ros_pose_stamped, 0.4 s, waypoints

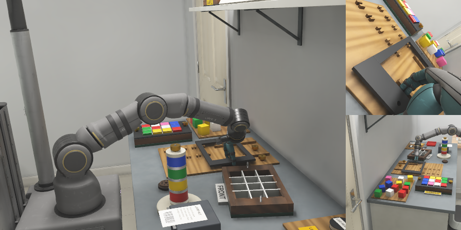R 596 213 939, 8 0 -100, 0 100 0, 51, tips 13 8 105, 18 71 106, 4 71 105. Base. Camera 221 -982 1493, 13 95 -28, 99 -16 -7
pose: {position: {x: 0.5960, y: 0.2131, z: 0.9393}, orientation: {x: 0.001, y: 0.999, z: -0.001, w: 0.042}}
gripper: {position: 0.0505}
thumb: {thumb_x: 0.0129, thumb_y: 0.0078, thumb_z: 0.1048}
index: {index_x: 0.0180, index_y: 0.0710, index_z: 0.1057}
middle: {middle_x: 0.0036, middle_y: 0.0708, middle_z: 0.1052}
base: {forward: 0.0000, left: 0.0000, turn_left: 0.000}

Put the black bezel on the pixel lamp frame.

pose: {position: {x: 0.5961, y: 0.2132, z: 0.9391}, orientation: {x: 0.001, y: 0.999, z: -0.001, w: 0.042}}
gripper: {position: 0.0363}
thumb: {thumb_x: 0.0130, thumb_y: 0.0147, thumb_z: 0.1049}
index: {index_x: 0.0174, index_y: 0.0629, index_z: 0.1057}
middle: {middle_x: 0.0036, middle_y: 0.0621, middle_z: 0.1053}
base: {forward: 0.0001, left: 0.0001, turn_left: 0.000}
